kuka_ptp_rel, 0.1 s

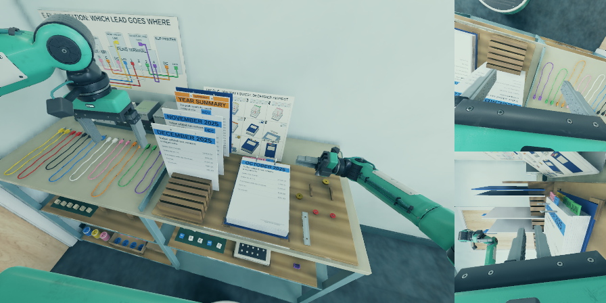R joints 53 40 -72 60 -14 66 -32, 687 -193 122, 10 99 -3, 19 -4 -98, 16. L joints 115 69 -94 124 109 -101 57, 435 323 379, 0 0 -100, 0 100 0, 110. Torso joints 705. Base. Camera 136 13 679, 70 11 -70, 16 -99 0

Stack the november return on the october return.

R: PTP_REL {A1 0.19, A2 0.48, A3 0.30, A4 3.06, A5 -0.25, A6 -2.47, A7 -2.77}
L: PTP_REL {A1 0.07, A2 -0.07, A3 0.04, A4 -0.06, A5 0.09, A6 -0.08, A7 0.03}
SET_torso({t1 -0.8})
